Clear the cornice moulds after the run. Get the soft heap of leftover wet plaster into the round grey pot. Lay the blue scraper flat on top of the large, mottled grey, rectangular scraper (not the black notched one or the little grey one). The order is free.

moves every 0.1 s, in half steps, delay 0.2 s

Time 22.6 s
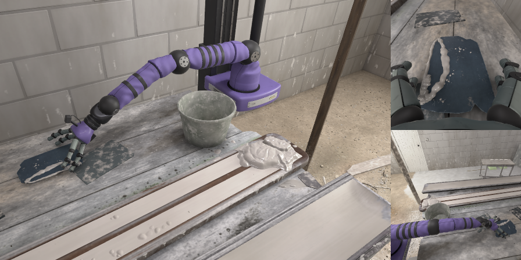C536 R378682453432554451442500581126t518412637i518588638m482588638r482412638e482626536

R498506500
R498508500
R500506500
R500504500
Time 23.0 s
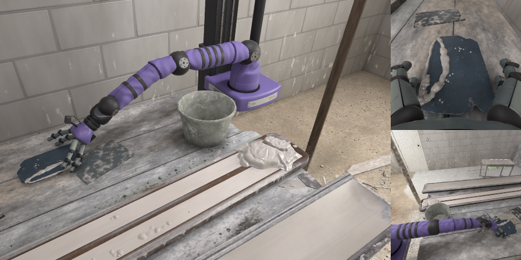C536 R377684453432554451442500581126t518412637i518588638m482588638r482412638e482628536

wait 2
Rr500499500
hold
Rt500502502i500497502m500497502r500502502
R500496500t500507506i500492506m500492506r500509506
R500492498t500511508i500488508m500488508r500514509
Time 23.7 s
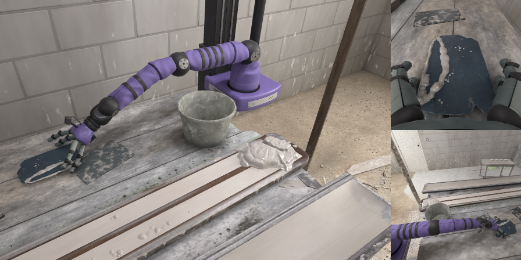C536 R377684453432554451442500581126t518412637i518587638m482588638r482412638e482628536

Rt500512507i500488507m500487507r500515507
R500496500t500512504i500486504m500486504r500514504
Rt500509502i500487502m500498501r500503501
Ri500494501m500501500r500498500
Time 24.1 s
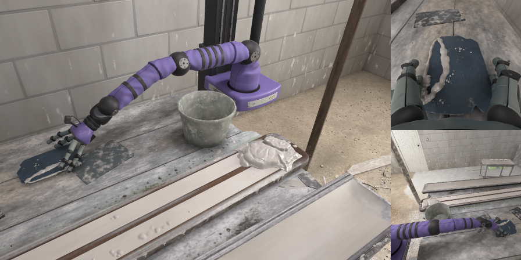C536 R378683453432554451442500581126t518425646i518574646m482578644r482423644e482628536

Rt500503500i500495500m500504499r500495499
Rt500503500i500498500
R502502498t500502500r500499499
R505502495500498500500t500503500
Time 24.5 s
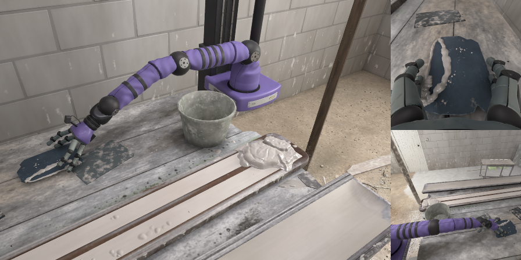C536 R378683453432554451442500581117t518432647i518565647m482578644r482420644e482628535

R510500487500496500500
R514500482498494498500
R519500476498494498500t500497500i500498500m500496502r500503501
R521500474500494500500t500501501i500492501m500490504r500509503
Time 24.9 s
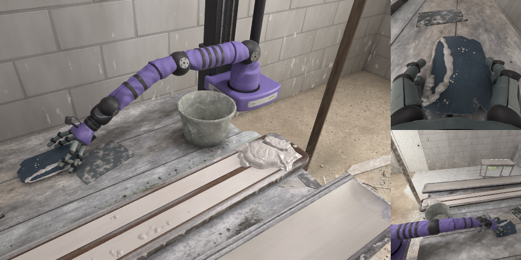C536 R380683450433555449439500579114t518435647i518565647m482581643r482420644e482628535

R524500471500492500500t500506502i500486502m500484506r500514505
R524500471498490500500t500509502i500486502m500483506r500514505
R521502472498492500500t500508501i500488501m500484505r500513504
R523502473498492500500t500505500r500513504
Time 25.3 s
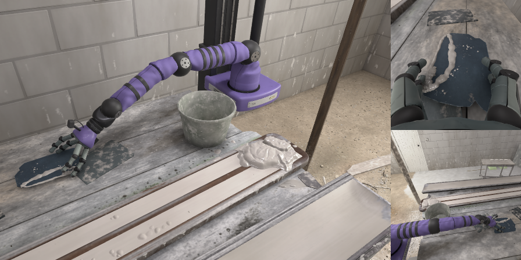C536 R384683444436554445435499576098t518439648i518553648m482576645r482428646e483628534

R524502471500492498500t500503500r500512504
R521504472500492498500
R521504472498492498500
R523504473498492498500m500484505
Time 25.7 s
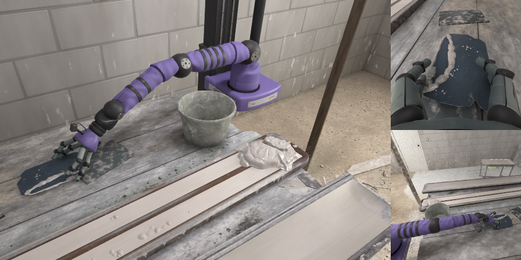C536 R390682437440554442430499571086t518444649i518547649m482576645r482428647e484629532

R521504474498492500500
R519506478498494500500t500491498i500518498m500490502r500505500
R514506486498496498500m500488502r500506499
R509504491m500486502r500508499
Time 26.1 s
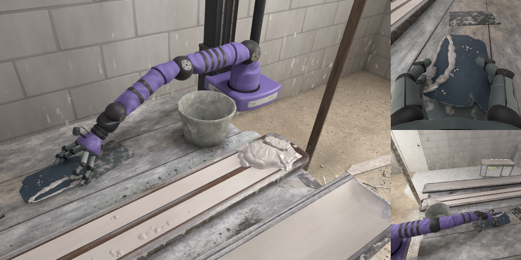C536 R393682433442554439427499568090t518443648i518549649m482577645r482429647e485631530

R505504495498498498500m500481503r500511500
Rm500478503r500513501
Rm500475504r500514502
Rm500474504r500516503
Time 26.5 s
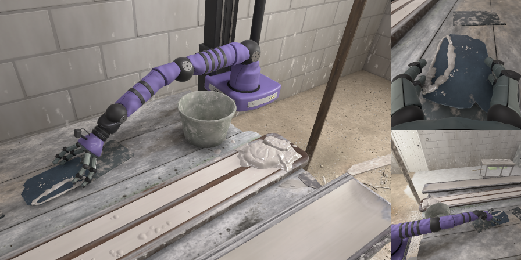C536 R394683431443554438426499567113t518435647i518564647m482576642r482428643e485632530

Rm500472505r500518504
Rm500470505r500520505
R502502500m500468506r500522506
R504502502m500466506r500524506
R508502503m500465506r500526506
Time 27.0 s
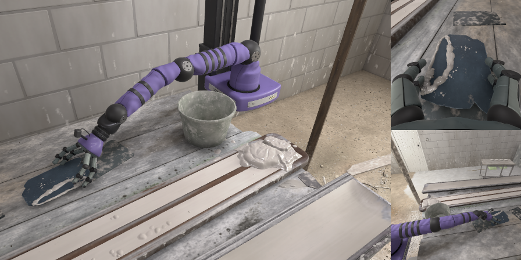C536 R394683431443554438426499567113t518435647i518564647m482574642r482427642e485631530

R513502506m500463506r500529507
R519502510m500462506r500531507
R524504517m500460505r500534507
R527506523m500459505r500536507
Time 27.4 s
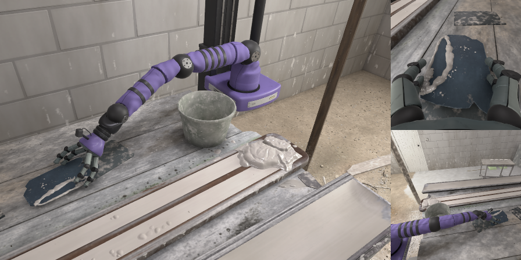C536 R397682432443554438426499567113t518435647i518564647m482572644r482425643e485624531

R529506530m500458505r500538507
R530508532m500464502r500534504
R530508534m500464502r500536504
R528510536r500537504e532454486
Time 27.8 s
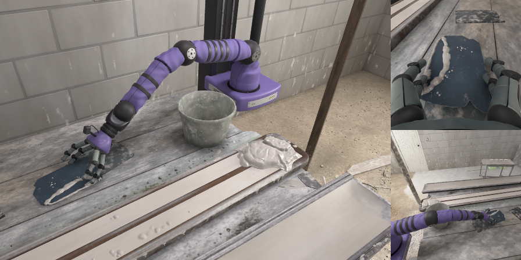C536 R403682437444553437425499566113t518435647i518564647m482565647r482430646e491609528

R528508538r500538504e525460491
R528508538r500539503e527464489
R528508536m500463502r500540503e527468491
R528508534r500541503e525472491
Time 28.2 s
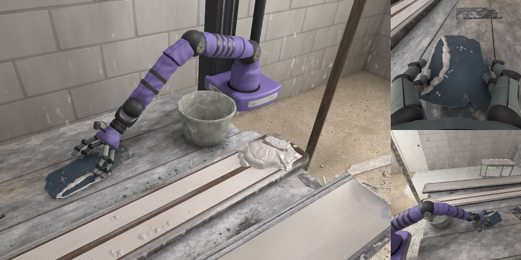C536 R409682444443553437425499567113t518436647i518564647m482565647r482430646e498599524

R530508534r500542502e523472495
R530508534r500543502
R530508534
R528508534m500461502r500543502
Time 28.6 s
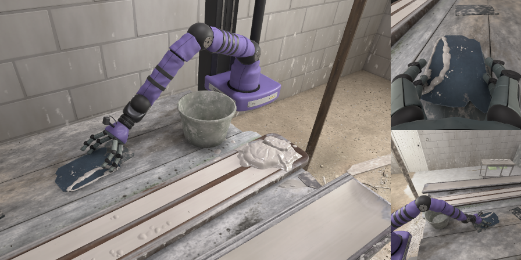C536 R415682451443553437425500567113t518436647i518564647m482567646r482431646e504592523

R527508531m500460501
R523508527r500543502
R516508522r500544502
R508508515
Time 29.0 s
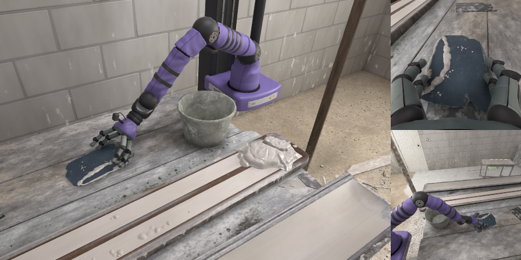C536 R421682457443553437425500567113t518436647i518564647m482567646r482431646e508588522

Rr500545502
hold
Rm500459501
Rr500546501
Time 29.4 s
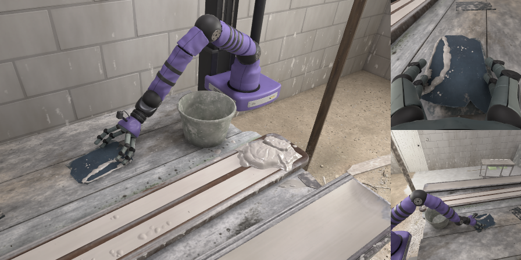C536 R423682459444554437425500567113t518436647i518564647m482567646r482431646e509587522

Rt500496500i500504500m500462503r500543504
R499502506t500490500i500510500m500468507r500537508
R499490506t500490499i500510499m500471507r500533508
R500470502502500498500i500507499m500472507r500531507
R502446496504500496500m500473506r500528505
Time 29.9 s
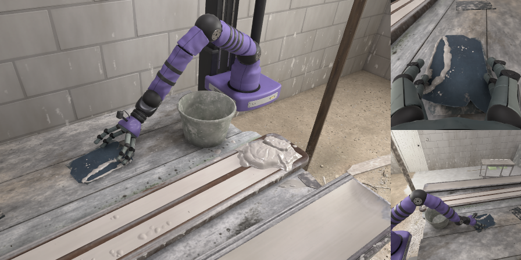C536 R423681459444554437425500567126t518427647i518573646m482568648r482433649e509586523

R511428489507500493500m500475506r500525505
R514420486509502491500m500476505r500523504e497444558
R514418486511502491500m500513497r500483496
R516420486511500491500m500526493r500471493
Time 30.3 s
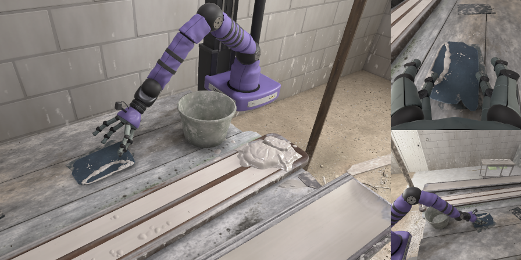C536 R425667457446560441426500567126t518425646i518575646m482546654r482456654e510576531

R514436488507500493500m500527492r500471492
R507456493505500495500m500517494
R505480495r500492497
hold
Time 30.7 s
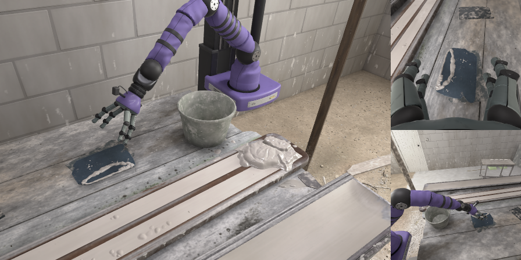C536 R428654454449566445426500568126t518425646i518575646m482572647r482428647e505570545

R502500498
hold
R502500500500498500500
R504496496502494502500
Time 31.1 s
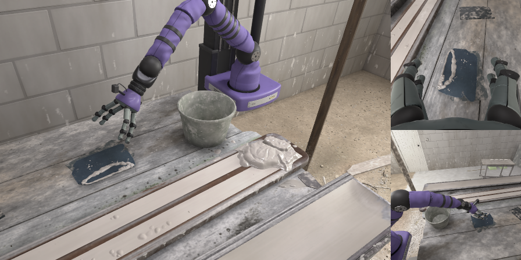C536 R429653454450567445426500567126t518425646i518575646m482575646r482424646e505570545

R509490493504492504500
R520482480505484511500
R534472472508474515500
R544464465512464522500
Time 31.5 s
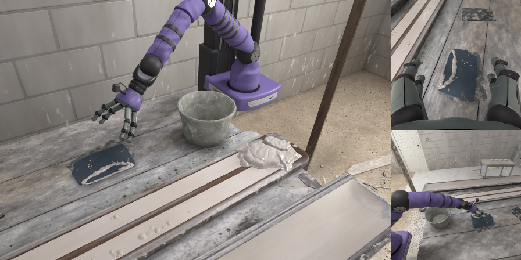C536 R431651452451566443422495562126t518425646i518575646m482575646r482424646e504569547

R553460460513458526500
R565460459513452528500
R570462466513452530500
R580468473515452530500
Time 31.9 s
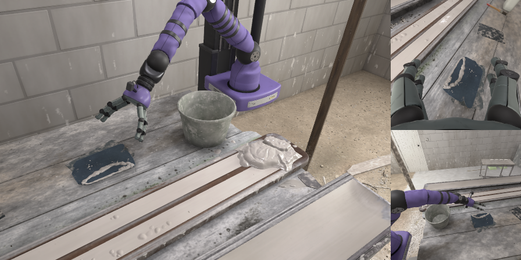C536 R443642443458563435409474533126t518425646i518575646m482575646r482424646e504567551

R591476477515452530500
R596484485515452528500
R602488490515452528500e510484519
R603490494513454528500
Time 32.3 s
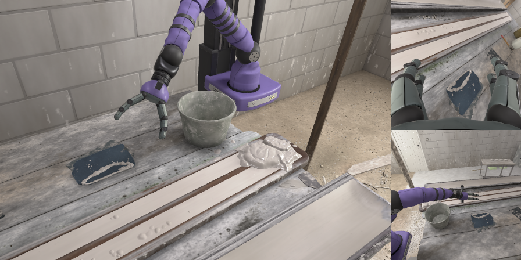C536 R463637438469563428413451495126t518425646i518575646m482575646r482424646e505564555

R609494495513454526500
R609498499515454526500
R608500507515456526500
R612502509513456526500
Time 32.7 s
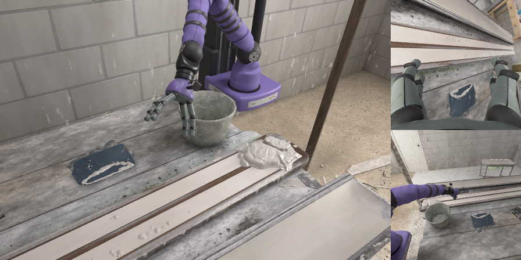C536 R490635437483566427436436457126t518425646i518575646m482575646r482424646e508561559

R609504511513458526500
R605506514513460524500
R607508519513460524500
R604514522513460524500
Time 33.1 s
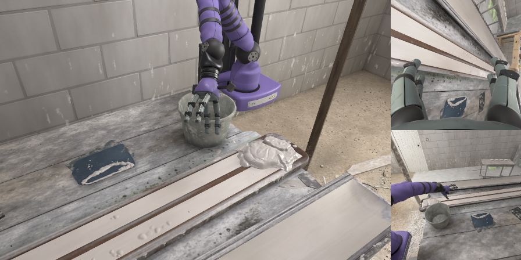C536 R512636439491570429463431437126t518425646i518575646m482575646r482424646e512558560

R603516528514460522500e517492494
R602518536514462522500
R600522542514462522500
R593528549512462522500
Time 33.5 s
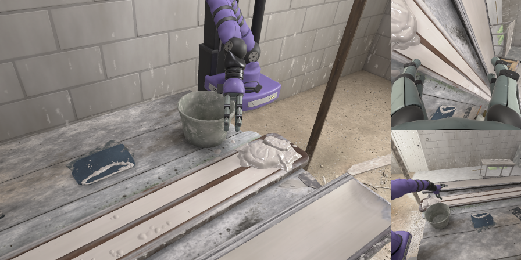C536 R535640446499576435497435424126t518425646i518575646m482575646r482424646e516555559

R588532555510464521500
R588532559510466519500
R582532558512468520500
R566528552510472517500
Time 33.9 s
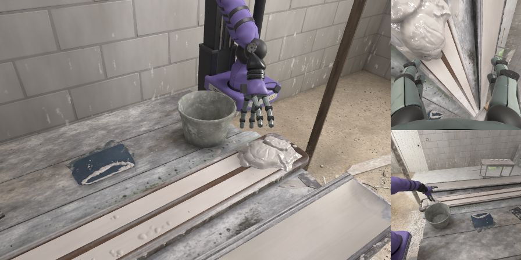C536 R557647460503582442532444423126t518425646i518575646m482575646r482424646e523552559

R555524543507476513500
R539516531505484509500
R522510519504490504500
R513504508
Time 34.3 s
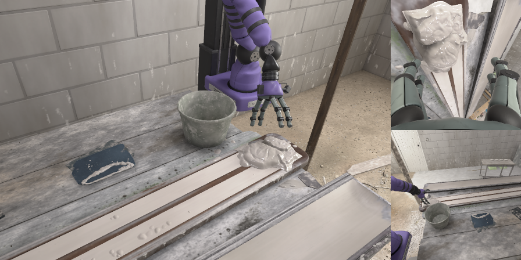C536 R568652468504584446548452427126t518425646i518575646m482575646r482424646e528550558

R506500503502498500500
R502500500
hold
hold
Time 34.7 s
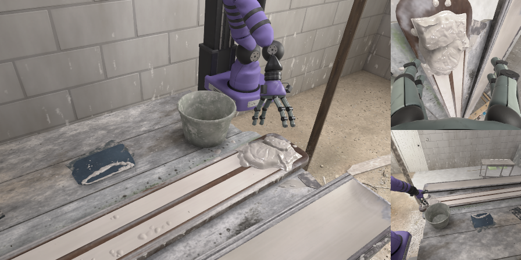C536 R569652469504585447550453427126t518425646i518575646m482575646r482424646e528550557

hold
Ri500499500r500501500
Rt500501501i500499501m500499501r500501501
Rr500501501
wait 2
Rr500501500
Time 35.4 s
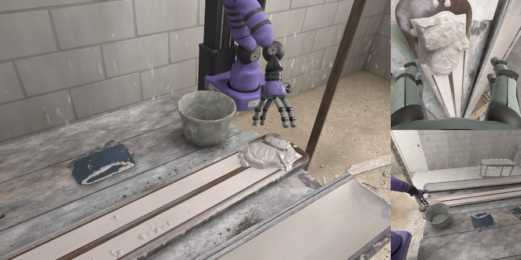C536 R569652469504585447550453428126t518426647i518575647m482574647r482425647e528550557

hold
R498500500
R498504496504500500500
R499510492510500501500
R499522488518498502500
R500532484528496503500
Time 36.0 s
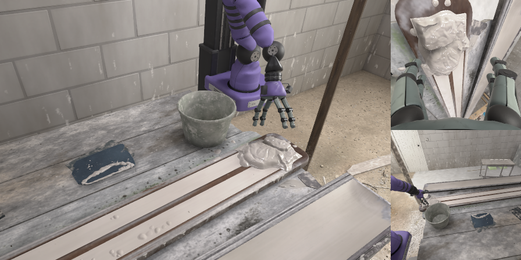C536 R569653468504586449550454426126t518426647i518574647m482574647r482426647e525552554

R501544474538494504500
R502552470541494507500
R501554474539494507500
R503550478534494504500
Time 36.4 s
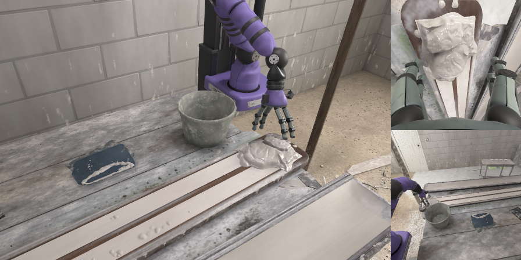C536 R569663463502597475555478419126t518426647i518574647m482574647r482426647e518567535

R500546486526496503500
R501544492518498502500
R500538496510500501500
R500530498506500501500
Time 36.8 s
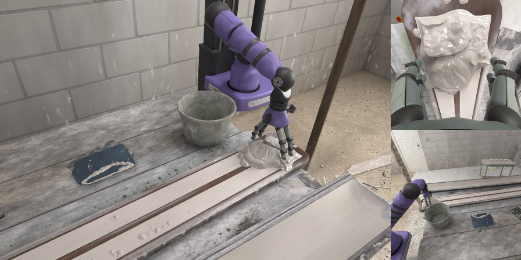C536 R570673461501600495558495418126t518426647i518574647m482574647r482426647e518580521

R502520500504500500500
R502514500
R500510500i500497501
Ri500495501
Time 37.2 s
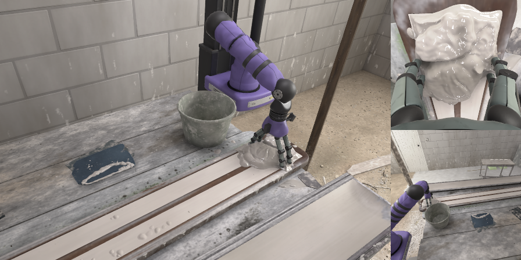C536 R570679460500600500558500418126t518426647i518577646m482574647r482424646e519583518

R498504502i500494502r500504502
R498504502502500502500i500493503
R500502502i500493503r500504502
Ri500491504r500504502
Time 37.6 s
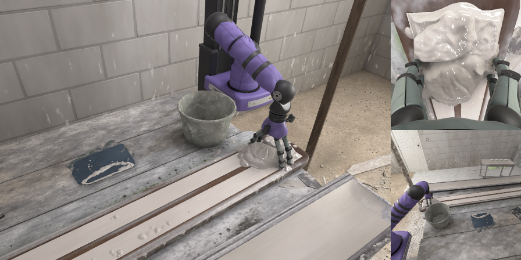C536 R570679460500600500557500418126t519426647i518578645m482574647r482424646e519584518

Rt500502500i500491503m500498500r500505501
R502500500t500505500i500490502m500495500r500507500
R500498500i500491502r500506500
R500496502t500504500i500492501m500496500r500505500
Rt500503500i500492501m500496500r500507501
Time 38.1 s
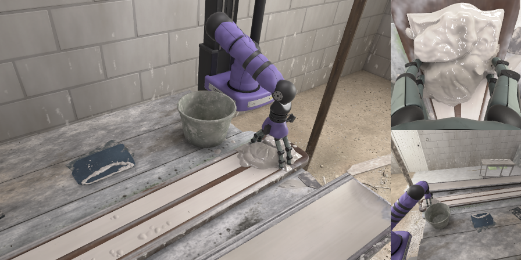C536 R570679460500600500557500418126t518429647i518574645m482570647r482428646e519584518

Rt500503500m500496500r500507501
R498500500t500503500i500492501m500496500r500507501
Ri500492502m500496500r500507501
Rt500502500i500492502m500496500
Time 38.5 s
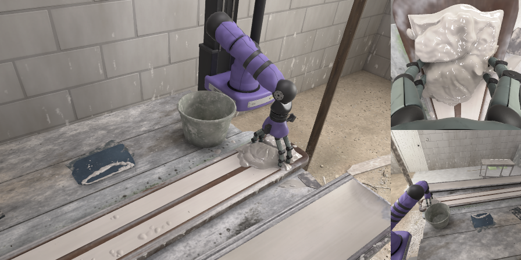C536 R570679460500600500557500418119t518434647i518569645m482565647r482432646e519583518

Rt500502500i500492502m500496500r500507501
Rt500503500i500493501m500496500
Ri500493501m500496500r500507501
R500500500t500503500i500493501m500496500
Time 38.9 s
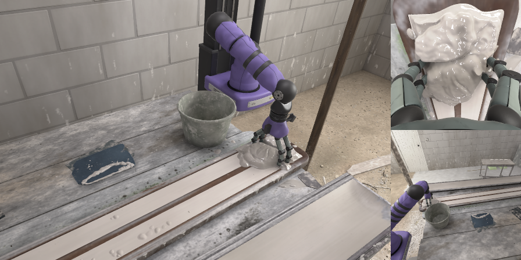C536 R570679461500600500558500418114t518437647i518566646m482561647r482435646e519583518

R498500500t500503500i500493501m500496500
Rt500503500i500493501m500495500r500507501
Rt500503500i500493501
Rt500503500i500493501m500495500
Rt500503500i500493501m500495500
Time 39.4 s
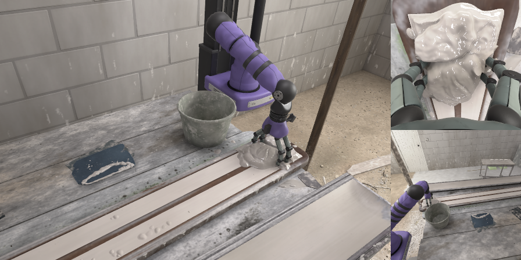C536 R570679460500600500557500418107t518440647i518563646m482558647r482437646e519583518

Rt500503500i500493501m500495500r500507501
Rt500503500i500493501m500494500
Rt500503500i500493501m500494500r500502501
Rt500503500m500494500
R502500502t500503500i500493500m500494500
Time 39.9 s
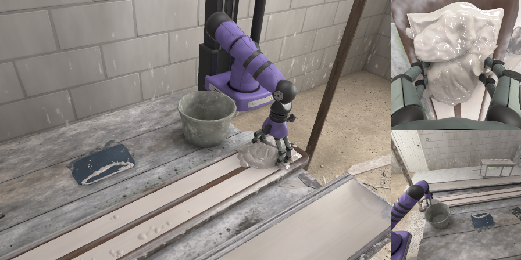C536 R570679460500600500557500418104t518442646i518562646m482555646r482438646e519583518

Rt500503500m500493500r500501500
Ri500493501m500493501r500501500
Rt500503500i500492501m500493501
hold
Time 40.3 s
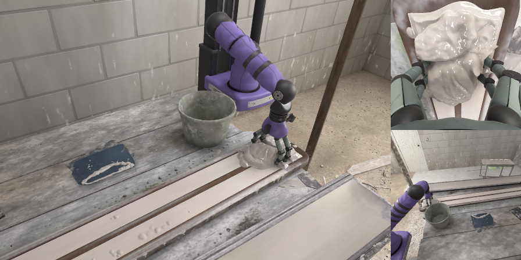C536 R570679460500600500557500418098t518444646i518558646m482551646r482436646e519583518

Rt500503500
Rm500495500
Rt500503500i500493500m500495500
Rt500501501i500493501
Rt500498500m500495500
Ri500493501m500494500
R500500500
Rm500494499
Rm500494498
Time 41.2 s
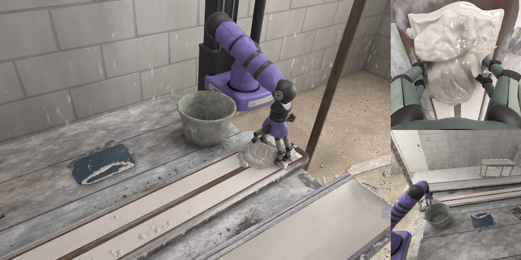C536 R570679460500600500557500418096t518443646i518555646m482548646r482436646e519583518

R498498504i500494501m500494497
Rm500492494
R500500500m500492494
R498500500i500495500m500492494
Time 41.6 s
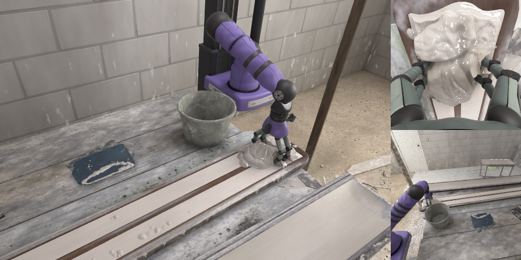C536 R570679461500600500558500418095t518443646i518553646m482544643r482436646e519583518

Ri500495500m500492494
Rm500492494
Ri500495500m500497500
Ri500495500
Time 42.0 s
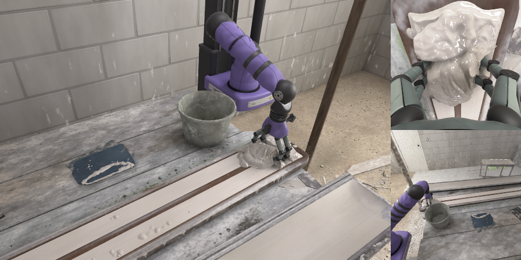C536 R570679460500600500557500418093t518442646i518551646m482539637r482436646e519583518

Ri500494500
hold
R500500502
hold
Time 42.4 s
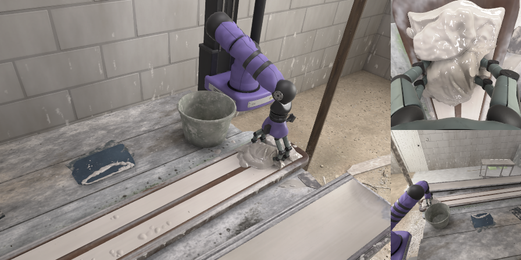C536 R569679460500600500557500418092t518443646i518550646m482541639r482436646e519583518

Ri500494501
R502498500
hold
Rt500512501i500487500m500488498r500515503
Rt500529499i500465495m500471492r500539501
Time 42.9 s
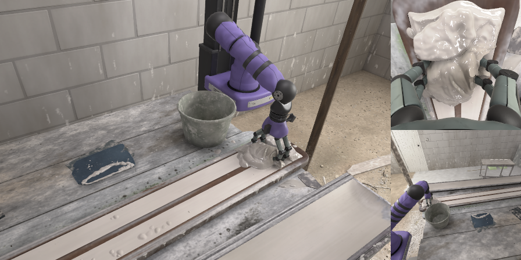C536 R570679460500600500557500418090t518443646i518549647m482540639r482436646e519583518

Rt500543494i500447484m500457481r500560493
Rt500542490i500446479m500460476r500562486
Rt500533490m500471476r500553484
Rt500527483i500473472m500477480r500547480
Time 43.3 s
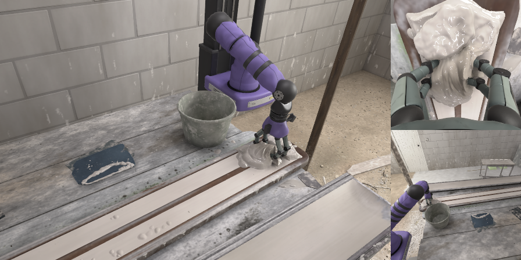C536 R570678461499600501557501418035t518469645i518520643m482516631r482462648e519583518

R498498500t500522480i500480468m500478486r500540475
Rt500515476i500486475m500483495r500534477
Rt500509481i500492489m500488502r500527481
Rt500510485i500492498m500487504r500521474
